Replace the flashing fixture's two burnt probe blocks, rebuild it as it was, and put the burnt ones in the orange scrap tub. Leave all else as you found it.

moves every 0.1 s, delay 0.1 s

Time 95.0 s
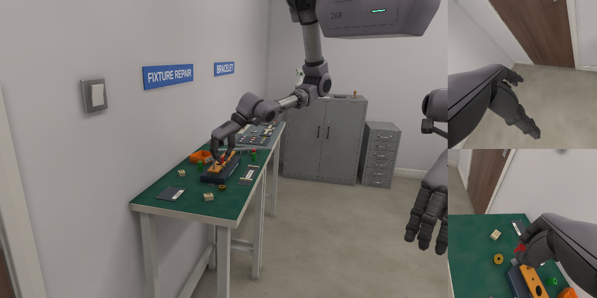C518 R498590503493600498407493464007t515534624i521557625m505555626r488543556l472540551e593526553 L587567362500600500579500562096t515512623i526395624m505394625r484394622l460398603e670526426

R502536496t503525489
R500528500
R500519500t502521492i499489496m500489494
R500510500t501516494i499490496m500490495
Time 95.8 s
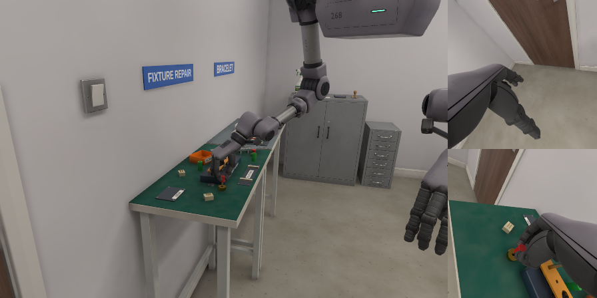C518 R499605501494600497408494461007t515534624i521557625m505555625r488543556l472540551e590529548 L587567362500600500579500562096t515512623i526395624m505394625r484394622l460398603e670526426

hold
R499501500
R498502500501500501500
R498504500
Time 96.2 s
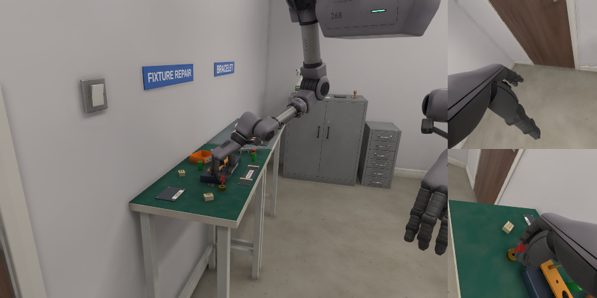C518 R499605501494600497408494461007t515534624i521557625m505556625r488543556l472540551e590529548 L587567362500600500579500562096t515512623i526395624m505394625r484394622l460398603e670526426

R499507500
R500509501
R500510500
R500509500
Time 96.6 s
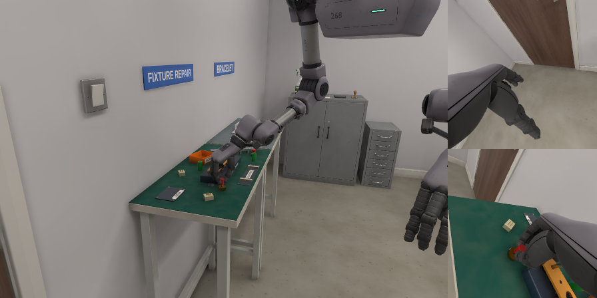C518 R499609501493600498408493461007t515534624i521557625m505556625r488543556l472540551e589529547 L587567362500600500579500562096t515512623i526395624m505394625r484394622l460398603e670526426

R500506500
hold
Rt502521492i499490496m500490495
Rt502523491i499489495m500489494
